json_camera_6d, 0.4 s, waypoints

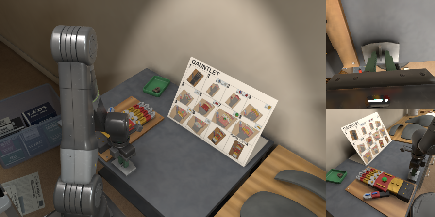R -158 215 1290, 0 73 69, 72 48 -51, 20. Base. Camera 1057, 0 -73 -69
{"arm": {"position": [-0.158, 0.215, 1.290], "rotation": [0.695, -0.494, 0.523, 0.719, 0.477, -0.505], "gripper": 0.020}, "base": [0.000, 0.000, 0.000]}

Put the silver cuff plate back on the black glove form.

{"arm": {"position": [-0.158, 0.216, 1.291], "rotation": [0.695, -0.494, 0.522, 0.719, 0.477, -0.505], "gripper": 0.000}, "base": [0.000, 0.000, 0.000]}
